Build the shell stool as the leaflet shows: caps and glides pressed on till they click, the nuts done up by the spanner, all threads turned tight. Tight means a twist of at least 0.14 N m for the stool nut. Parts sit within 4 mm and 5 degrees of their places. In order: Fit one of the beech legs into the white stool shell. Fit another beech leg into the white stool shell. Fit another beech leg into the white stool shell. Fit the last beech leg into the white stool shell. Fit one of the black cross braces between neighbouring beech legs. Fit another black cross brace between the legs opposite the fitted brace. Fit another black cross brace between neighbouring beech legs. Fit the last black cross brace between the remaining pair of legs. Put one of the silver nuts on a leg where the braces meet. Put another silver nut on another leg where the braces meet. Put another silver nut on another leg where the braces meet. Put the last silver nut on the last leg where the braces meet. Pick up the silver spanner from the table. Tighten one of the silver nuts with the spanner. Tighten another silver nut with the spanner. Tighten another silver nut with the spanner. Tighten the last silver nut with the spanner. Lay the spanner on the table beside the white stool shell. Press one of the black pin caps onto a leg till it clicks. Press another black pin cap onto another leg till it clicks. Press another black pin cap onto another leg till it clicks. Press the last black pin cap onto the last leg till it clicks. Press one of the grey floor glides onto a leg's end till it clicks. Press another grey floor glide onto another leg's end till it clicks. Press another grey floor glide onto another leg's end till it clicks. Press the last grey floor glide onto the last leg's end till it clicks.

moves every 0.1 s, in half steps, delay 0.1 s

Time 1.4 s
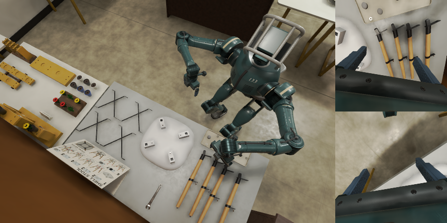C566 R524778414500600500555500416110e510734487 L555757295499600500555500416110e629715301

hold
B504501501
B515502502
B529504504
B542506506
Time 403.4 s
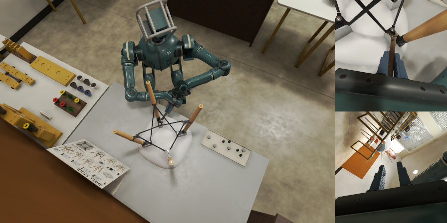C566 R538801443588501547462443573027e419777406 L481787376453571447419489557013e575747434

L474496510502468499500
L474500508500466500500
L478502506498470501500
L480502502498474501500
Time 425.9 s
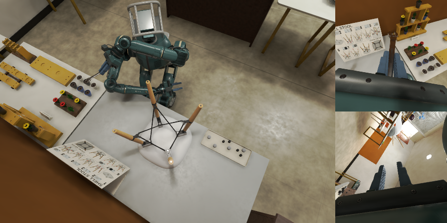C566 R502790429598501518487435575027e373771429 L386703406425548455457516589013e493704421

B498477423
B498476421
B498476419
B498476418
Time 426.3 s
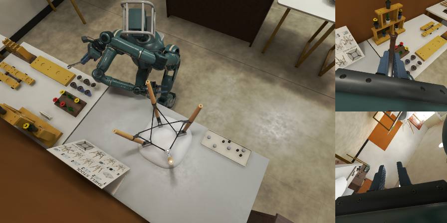C566 R474790423600501494505435576027e348771455 L356703428416548474479516596013e463704417

B498476418
L500500500501500502500 B498476420
B498476422
B498477424
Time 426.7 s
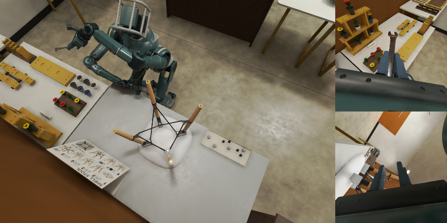C566 R445790424595501470524435572027e330771486 L331703458412548495504516599013e432704421

B498478426
B498480431
B499481435
B499482441
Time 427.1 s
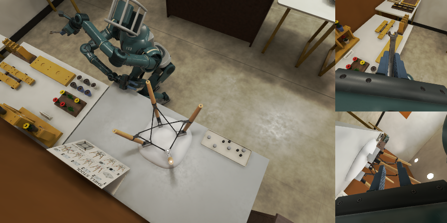C566 R419790431586501449539435565027e321771516 L316703490413548515525516595013e407704431

B499484447
B499486453
B500488460
B500490467
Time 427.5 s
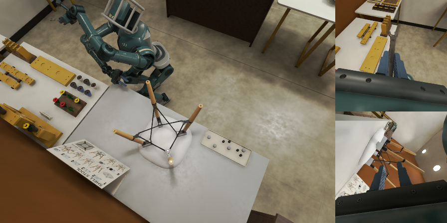C566 R402790440577501436549435558027e319771537 L310703514417548528540516590013e391704440

B500492475
B500495483
B500497490
hold
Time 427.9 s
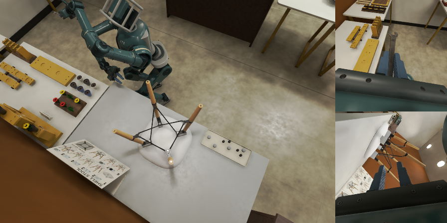C566 R395790444572501431553435554027e319771546 L308703525419548534546516587013e385704445

hold
hold
R481492511497502499500 L510496501509510495500
R459480526495506499500 L523492503520522491500
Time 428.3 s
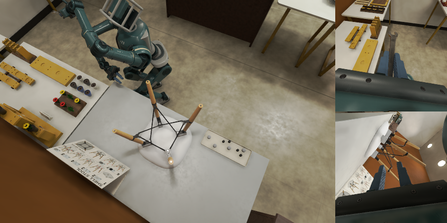C566 R395790445572501431553435554027e318770547 L308703525420548536547515587013e385705443

R440472537492508498500 L535486501530532485500
R427466546489510497500 L545482497537540481500
R419462551486510496500 L553480495540544482500
R419462551486510496500 L560476491540546482500
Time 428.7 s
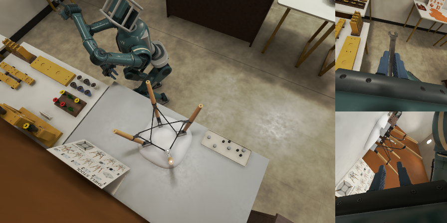C566 R380783454567495426556438555027e314769564 L317700524439544565568489572013e381717431

R424464548489510497500 L562474483540548482500
R431468544491510496500 L564472475538550483500
R443474537492508498500 L571472466537550484500
R459480528493504500500 L575474457538552485500
